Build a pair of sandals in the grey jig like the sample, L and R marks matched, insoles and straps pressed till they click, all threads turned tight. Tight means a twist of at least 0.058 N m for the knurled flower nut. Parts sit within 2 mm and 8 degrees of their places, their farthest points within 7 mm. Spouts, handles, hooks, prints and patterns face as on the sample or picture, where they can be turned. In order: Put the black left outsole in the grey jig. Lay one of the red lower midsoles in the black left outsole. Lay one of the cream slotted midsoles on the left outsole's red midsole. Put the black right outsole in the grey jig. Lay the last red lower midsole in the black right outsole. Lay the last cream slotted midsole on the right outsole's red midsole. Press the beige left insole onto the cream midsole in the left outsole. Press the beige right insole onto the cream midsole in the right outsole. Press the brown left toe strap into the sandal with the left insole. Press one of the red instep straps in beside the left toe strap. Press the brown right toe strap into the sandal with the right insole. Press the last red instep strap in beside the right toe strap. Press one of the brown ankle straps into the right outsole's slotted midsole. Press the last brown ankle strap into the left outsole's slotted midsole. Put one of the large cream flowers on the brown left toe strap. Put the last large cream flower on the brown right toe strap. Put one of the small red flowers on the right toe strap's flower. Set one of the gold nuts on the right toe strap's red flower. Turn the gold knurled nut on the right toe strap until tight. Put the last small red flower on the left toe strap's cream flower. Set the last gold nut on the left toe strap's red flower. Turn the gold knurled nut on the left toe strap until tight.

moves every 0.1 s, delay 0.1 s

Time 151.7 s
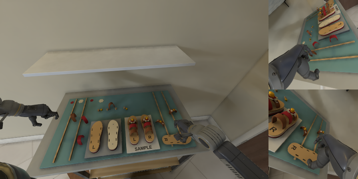C543 R561648318500600500493500600042t514508619i515586620m506543574r490541566l478539560e610605230 L378631330500600500415500447041t515491616i515415617m506457574r490460566l479461560e380597250

R501512494
R501505497
hold
hold
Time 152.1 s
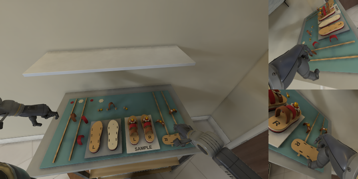C543 R561652316500600500492500600042t514508619i515586620m506543574r490541566l478539560e608606225 L378631330500600500415500447041t515491616i515415617m506457574r490460566l479461560e380597250

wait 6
R501500499
hold
hold
hold
R501503499e503497501
R501508499e505494502
R502512500e506493503
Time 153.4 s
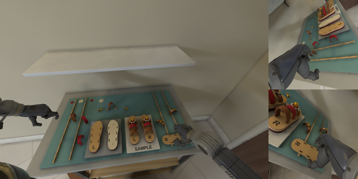C543 R561653316500600500492500600042t514508619i515586620m506543574r490541566l478539560e609605225 L378631330500600500415500447041t515491616i515415617m506457574r490460566l479461560e380597250

R502513500e503496502
R501509500e501500500
R500506499t501502497i500496494
R500504499t501504492i500495492
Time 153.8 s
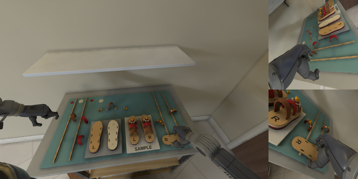C543 R562658316500600500492500600042t514508619i515586620m506543574r490541566l478539560e610604226 L378631330500600500415500447041t515491616i515415617m506457574r490460566l479461560e380597250

R500504499t500504492i500496492
R500505499t500504493i501496493
R501505499t501505495i501495496
R501503499t500501500i500499500
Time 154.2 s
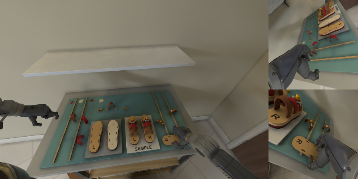C543 R562660316500600500492500600034t515513610i515580610m506543574r490541566l478539560e610604226 L378631330500600500415500447041t515491616i515415617m506457574r490460566l479461560e380597250

Rt499503502i500495501m500500499r500500499l501501499
R501500499t499503502m500500497r500500497l501501498
R501500499500500500500t500504501l501500497
Rm500500497r500500497l500500497
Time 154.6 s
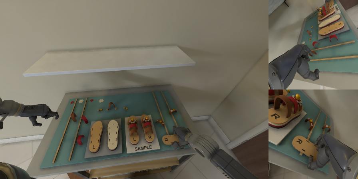C543 R562660316500600500492500600033t515513610i515580610m506543573r490541565l479539559e610604226 L378631330500600500415500447041t515491616i515415617m506457574r490460566l479461560e380597250

R501501499m500500498
hold
hold
R501499499
R501496499
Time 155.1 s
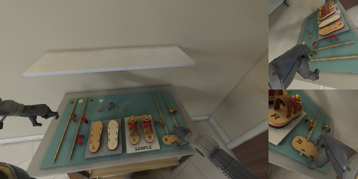C543 R562660316500600500492500600033t515514611i515580610m506543570r490541562l479539556e610604226 L378631330500600500415500447041t515491616i515415617m506457574r490460566l479461560e380597250

R499490500500499500500
R495482502501497500500
R490473506501495500500t500505499i501495499m500500499r500501499l500501499
R485466509500493500500
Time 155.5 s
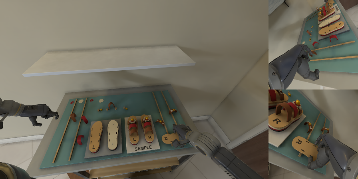C543 R560654317500600500490500599033t515513611i515579610m506543570r490541562l479539556e611603228 L378631330500600500415500447041t515491616i515415617m506457574r490460566l479461560e380597250

R479463511500490500500t500507499i501494499m500501498r500501498l500501498
R473463513500488500500i501493498m500501498r499500498
R469469515500486501500t501508499i501492498m500500497r499500497l500500498e505488548
R466477515500485501500t501509498m500500498r500501498e501487549
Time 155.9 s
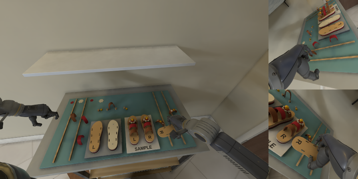C543 R550639323500600500474500597033t515513611i516579610m506544567r490541560l478541554e614600242 L378631330500600500415500447041t515491616i515415617m506457574r490460566l479461560e380597250

R464485515500484500500t501510498i501491498m500500498r500501498l500501499
R462490514500482500500
R462494512500482500500t500511498i501489497m500501498r500501498l500501499 L500499499
R462495510501482501500
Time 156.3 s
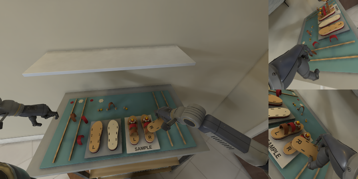C543 R534633329500600499450501587033t516514611i516579610m506544565r490542558l478541553e613595263 L378631329500600500415500447041t515491616i515415617m506457574r490460566l479461560e380597250

R462496508501482501500e485492535
R462497506501482501500e483491534
R463498505500482501500
R463499503500482500500
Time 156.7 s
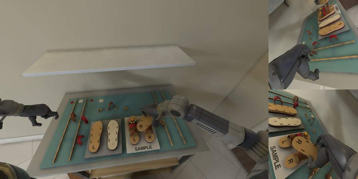C543 R517631333500600500428500570034t516513611i515579610m506545564r490543557l478542552e606591279 L378631329500600500415500447041t515491616i515415617m506457574r490460566l479461560e380597250

R463499500501482500500
R463499497501482501500
R464500495500482501500e476495523
R464500494500482501500e474494523
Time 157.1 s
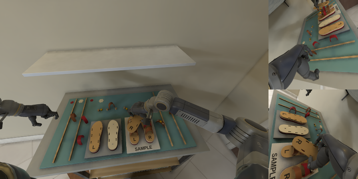C543 R500631333500600500412500548034t516513611i515579610m506545564r490543557l478542552e597590291 L378631329500600500415500447041t515491616i515415617m506457574r490460566l479461560e380597250

R465502492500482500500e473497520
R465505490500482500500e472501517
R465511488500482501500e469503515
R465517485500482501500
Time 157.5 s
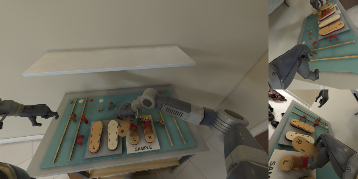C543 R484633330501600500402501522034t516513611i515579610m506545564r490543557l478542552e585588300 L378631329500600500415500447041t515491616i515415617m506457574r490460566l479461560e381597250

R467523484501483501500
R470526484501484500500
R476524486500487500500
R483520489500491501500
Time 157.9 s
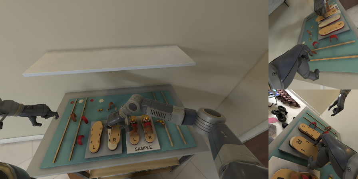C543 R470644324501600500400501497034t516513611i515579610m506545564r490543557l478542552e571592304 L378631329500600500415500447041t515491616i515415617m506457574r490460566l479461560e381597250

R491514493500495501500
R497509497
hold
R501500499
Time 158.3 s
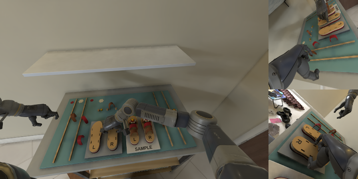C543 R466650322500600500400500490034t516513611i515579610m506545564r490543557l478542552e566596304 L378631329500600500415500447041t515491616i515415617m506457574r490460566l479461560e381597250

L501499499
hold
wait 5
R500501499499498498500
R499502499497498497500
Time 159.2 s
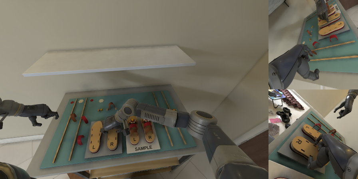C543 R466650322500600499400500490034t516513611i515579610m506545564r490543557l478542552e566596304 L378631329500600500415500447041t515491616i515415617m506457574r490460566l479461560e381597250

R499502499e493496504
R500503499499499500500
R501503499
R501502499
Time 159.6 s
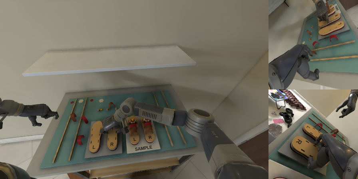C543 R466651322503600496401502488034t516513611i515579610m506545564r490543557l478542552e563594305 L379631329500600500415500447041t515491616i515415617m506457574r490460566l479461560e381597250

R501502499
R501503499
hold
hold
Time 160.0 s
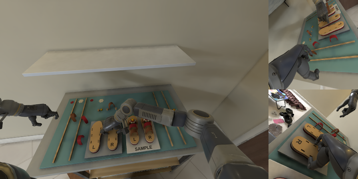C543 R466652322502600496401502488034t516513611i515579610m506545564r490543557l478542552e563595305 L378631329500600500415500447041t515491616i515415617m506457574r490460566l479461560e381597250

R501504499t499514497i502488497m500500499l501500499
R501507499t500522494i503481494
R501509499t501524494i504480493
R501512499
R501515499t502524495i503479493
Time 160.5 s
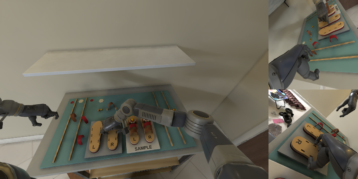C543 R465653323502600497401501488034t516513610i517578609m506545563r490543556l478542551e562596305 L378631330500600500415500447041t515491616i515415617m506457574r490460566l479461560e380597251

R501517498
R502517498
hold
R502516499
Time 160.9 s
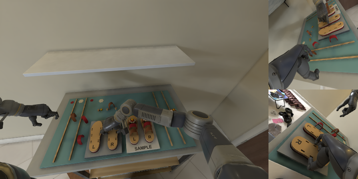C543 R465653323502600497401501488035t516511609i517577608m506545563r490543556l478542551e562596306 L378631330500600500415500447041t515491616i515415617m506457574r490460566l479461560e380597251

hold
Rt501519498i502485496
R502511499t500507500i500495499
R502506499t500499501i500501500
R502501498t499498503i499502502
R502497498t499498502i500501501
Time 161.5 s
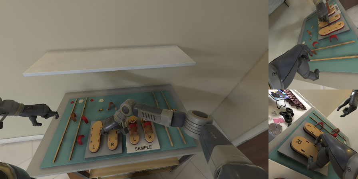C543 R465653322503600497401503488036t516511609i517578608m506545563r490543556l478542551e562596305 L378631330500600500415500447041t515491616i515415617m506457574r490460566l479461560e380597251

R502496498t499498503i500502502
Rt498494507i499506508m500499502r500499501l500499501
Rt500498505m500499505r500500503
Rt500501502i499503505m500500506r500498505l500498505
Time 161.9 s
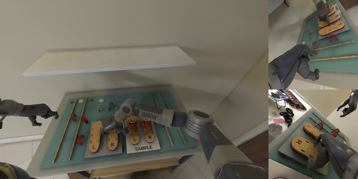C543 R466652322503600497401502488043t514506615i516584615m506544564r490542557l478541551e563596304 L378631329500600500415500447041t515491616i515415617m506457574r490460566l479461560e381597250

Rm500500506r500499503l500499504
Rm500500506r500497504l501498504
Rm500499505r500498504l501499503
hold
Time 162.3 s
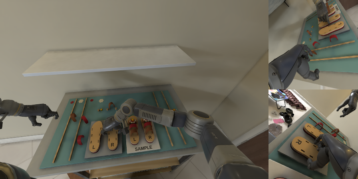C543 R466652322503600496401502488041t515509616i515585617m506544572r490540562l479539556e563596304 L378631329500600500415500447041t515491616i515415617m506457574r490460566l479461560e381597250

Rl500500502
Rr500501501
Rr500501501
R500496499r500501501l500501501
R500492499e499494503
R501488499e500491504
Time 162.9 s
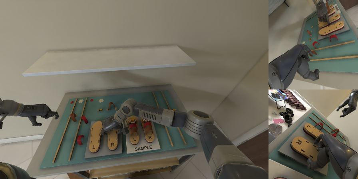C543 R466652322503600496401502488041t515509616i515585617m506543574r490540565l479539559e563596304 L379631329500600500415500447041t515491616i515415617m506457574r490460566l479461560e381597250

R501487500
R501488499
R501491499
R501495499
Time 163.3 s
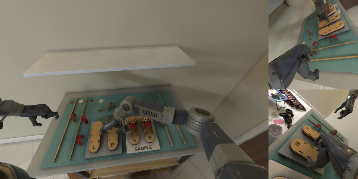C543 R466647322502600496401502488041t515509616i515585617m506543574r490540566l478539560e563593306 L378631329500600500415500447041t515491616i515415617m506457574r490460566l479461560e381597250

R501498499
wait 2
Rt500500501i500501501
Rt501496504i500506504
Rt503489507i500513507
